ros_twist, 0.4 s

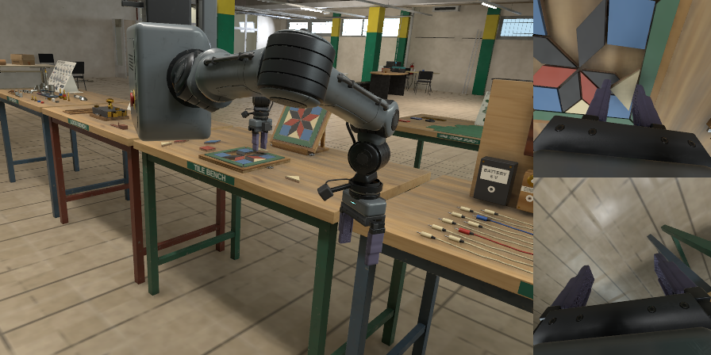R 332 -450 55, 0 0 -100, 0 100 0, 94. L 456 500 52, 0 0 -100, 93 36 0, 35. Base. Camera -165 -1126 460, 36 88 -30, 93 -36 5

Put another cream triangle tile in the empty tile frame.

right_twist: {linear: {x: 0.000, y: 0.000, z: 0.000}, angular: {x: 0.00, y: 0.00, z: 0.00}}
right_gripper: {position: 0.094}
left_twist: {linear: {x: -0.005, y: 0.043, z: -0.012}, angular: {x: 0.01, y: 0.01, z: 0.13}}
left_gripper: {position: 0.000}
cmd_vel: {linear: {x: 0.000, y: 0.000}, angular: {z: 0.000}}
